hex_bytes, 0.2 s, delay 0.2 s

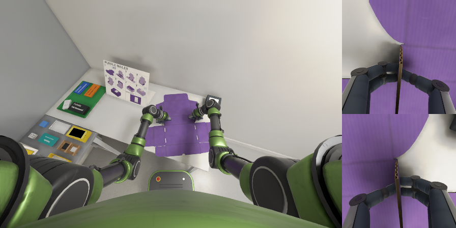R 191 887 466, -6 99 13, 99 5 9, 0, tips 0 -7 128, 12 8 130, -12 8 130. L -59 888 443, 3 99 14, 100 -4 7, 0, tips 0 7 128, 12 -8 130, -12 -7 130. Base. Head 0 60. Camera 906, 0 87 50, 100 0 0

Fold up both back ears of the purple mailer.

83976E8107E57FB846FFF8008008008008008008008008008887768097ED7F9841FFF800800800800800800800800800800800800800800
